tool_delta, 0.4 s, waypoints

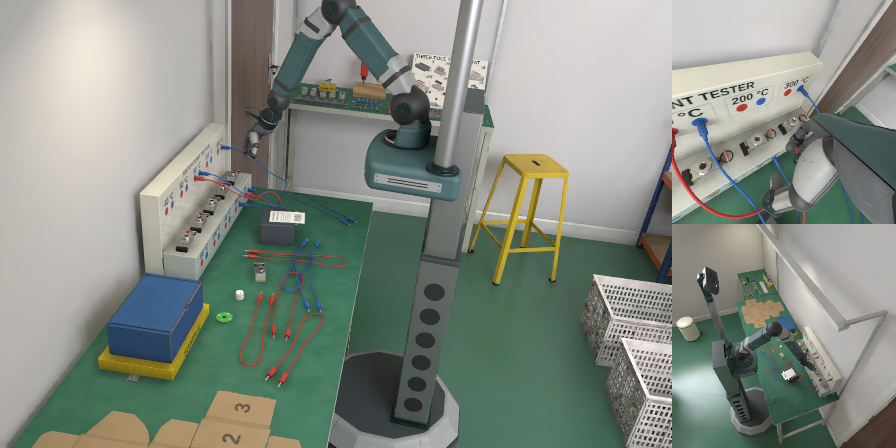R -230 797 1905, -19 89 -41, -38 32 87, 25, tips 16 19 106, 16 75 108, 6 44 74. Base. Camera 1824, 4 47 88, 100 -8 0

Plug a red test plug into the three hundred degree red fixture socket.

R501386569499477441501t500500501i500500500m500500499 B500500500
